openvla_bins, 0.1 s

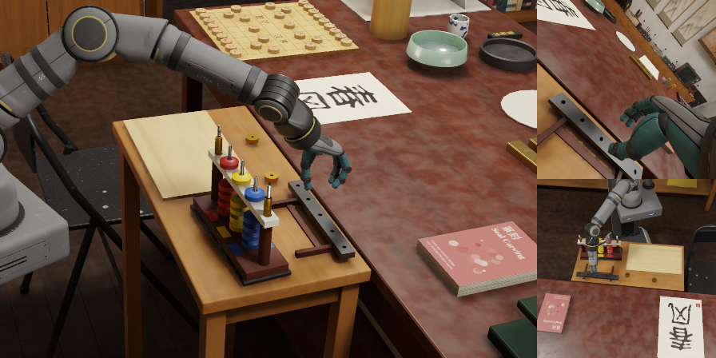R 95 6 1609, -7 85 53, 93 -14 34, 37, tips 12 14 105, 20 64 105, 5 64 105. Base. Camera 944, 6 -85 -53

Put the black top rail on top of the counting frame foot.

128 135 132 128 128 128 117 128 128 128 128 128 128 128 128 128 128 128 128
